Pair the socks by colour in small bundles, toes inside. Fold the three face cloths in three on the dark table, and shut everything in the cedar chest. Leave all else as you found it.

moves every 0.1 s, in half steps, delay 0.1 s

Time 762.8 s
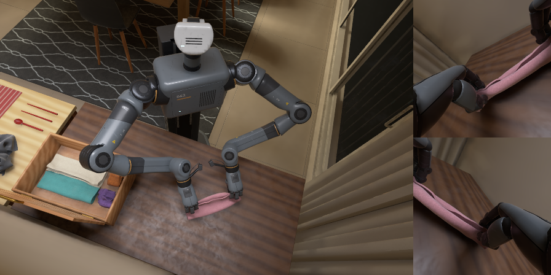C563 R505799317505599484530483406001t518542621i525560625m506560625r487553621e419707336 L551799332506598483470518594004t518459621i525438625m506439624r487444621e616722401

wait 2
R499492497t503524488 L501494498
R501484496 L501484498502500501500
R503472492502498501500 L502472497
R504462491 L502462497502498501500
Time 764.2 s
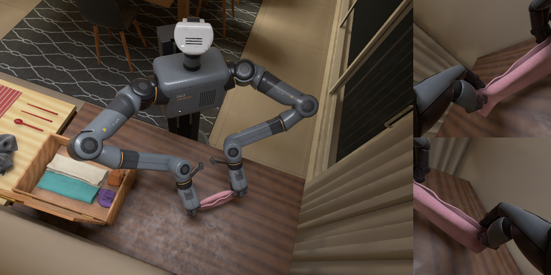C563 R506777311505599489537488408001t518542621i525560625m506560625r487553621e413691340 L551777329504599488463512592004t518459621i525438625m506439624r487444621e617709400

R498450482503492502500 L493448493504490501500i498519492r500501500
R499448480503492502500m500489495 L493450493504490501500
R499450480503490502500 L492450494504490501500
R497450479505488503500 L491450496506490502500
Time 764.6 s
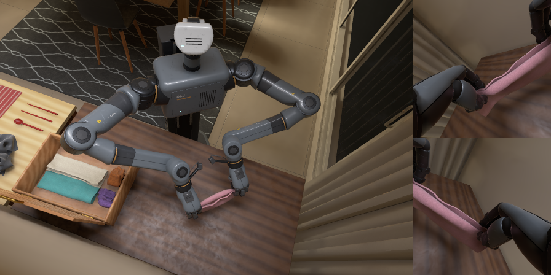C563 R506764306504600492543491410001t518542621i525560625m506559625r487553621e410682345 L550765327504600492456509589004t518459621i525438625m506439624r487445621e616703397

R497452479506488502500 L489454498505488503500
R498458482504490501500e497470515 L489458498503488502500
R500468486503492502500e502476508 L491468499504492501500
R500478490503494502500e501486506 L494480498503494502500
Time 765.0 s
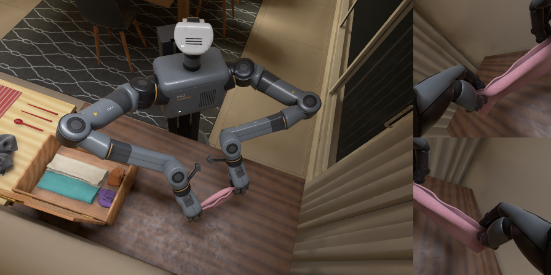C563 R505755302503600496551495414001t518542621i525560625m506559625r487553621e408677348 L547755327502600496449505586004t517459621i525439625m506439624r487445621e614699394

R499490494502496501500 L498490499502496501500
hold
R500498500
hold
